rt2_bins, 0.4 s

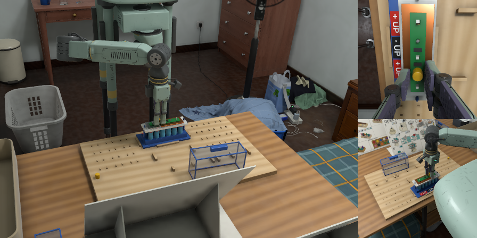R 585 -56 121, 1 0 -100, 100 5 1, 22. Base. Camera 1686 -408 833, -79 31 -53, 34 94 4

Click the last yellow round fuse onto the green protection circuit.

0 148 94 163 128 129 128 208 128 128 128
